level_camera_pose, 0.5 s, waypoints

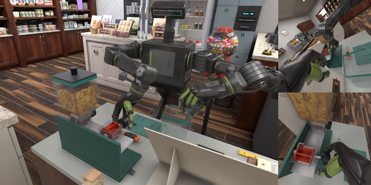R -55 420 589, -1 83 -56, -72 38 58, 58, tips 15 11 125, 24 84 125, 6 83 126, -10 40 67, -21 39 59. L 177 319 540, -36 93 3, 93 36 -10, 22, tips 15 -29 124, 23 -65 126, 6 -65 125, -10 -40 66, -21 -39 59. Base. Camera 563, 1 43 91, 100 -2 0
R486605397499583444428538558058t500500500i500500500m500500500r500500500l500500500 L544580385464593503593536490022t500500500i500500500m500500500r500500500l500500500 B500500500

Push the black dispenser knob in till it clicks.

R487602402507587452421534550058r500500499l500500499
